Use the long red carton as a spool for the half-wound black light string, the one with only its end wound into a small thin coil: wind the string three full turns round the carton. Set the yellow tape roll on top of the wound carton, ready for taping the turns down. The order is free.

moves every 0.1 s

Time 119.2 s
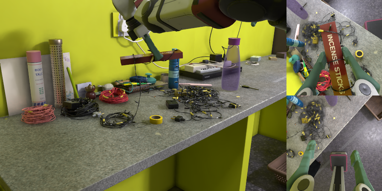C518 R611520499489597522593518467100e642490436 L512543493553583517516509402043e509508428

hold
hold
hold
hold
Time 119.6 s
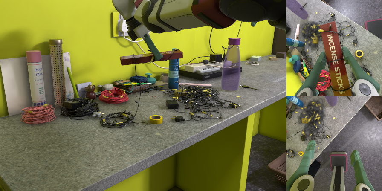C518 R611520499489597522593518467100e642490436 L512543493553583517516509402043e509508428

hold
hold
hold
hold
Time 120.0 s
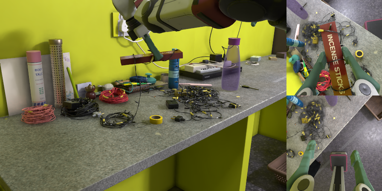C518 R611520499489597522593518467100e642490436 L512543493553583517516509402043e509508428

hold
hold
hold
L502497504499493497500
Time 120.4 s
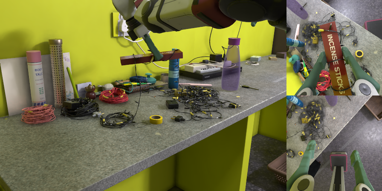C518 R611520499489597522593518467100e642490436 L512543493553583517518509402043e509508428

L505494508498485494500
L506493509498483493500
L506493510498483493500
L506494511499483496500
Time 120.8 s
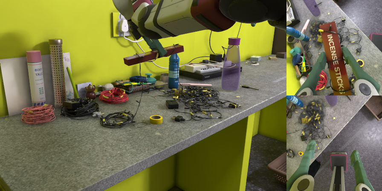C518 R611520498489597522593518467100e642490436 L515540498555579529543503410043e507512426

L508495512502483499500
L509496511505484503500
L509498509508486507500
L508500507510489510500
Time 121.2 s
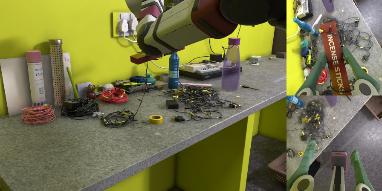C518 R611520499489597522593518467100e642490436 L518539503540579547562514423043e507522422

L508502506510490511500
L507502505510490511500
L505503504510489511500
L504503503510488510500
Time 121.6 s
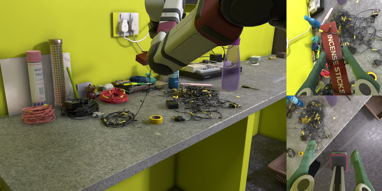C518 R611520499489597522593518467100e642490436 L521540505518575564570536438043e513533419

L504503501509488509500
L502504500508486507500
L500504500507484506500
L498505499505483505500
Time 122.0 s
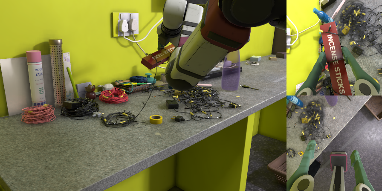C518 R611520498489597522593518467100e642490436 L521542505495568573577550459043e524543417

L496504498502482503500
L494505498500481502500
L493506498499481501500
L493506498498482499500
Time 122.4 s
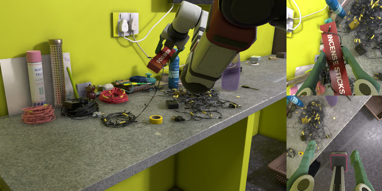C518 R611520499489597522593518467100e642490436 L519545504473568569584551482043e534545418

L492506498497482498500
L491508498497482497500
L490508498498482497500
L490508497498482497500
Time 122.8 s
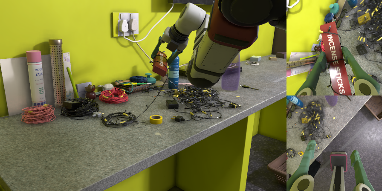C518 R611520499489597522593518467100e642490436 L514548503459572556588547505043e538542421

L491507496498484497500
L495504497499491498500
hold
hold
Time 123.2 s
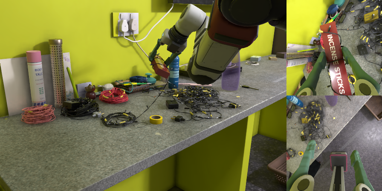C518 R611520499489597522593518467100e642490436 L513550502455574550588545514043e539540422

hold
L499501500501498498500
L498504500502496494500
L496506500504495491500
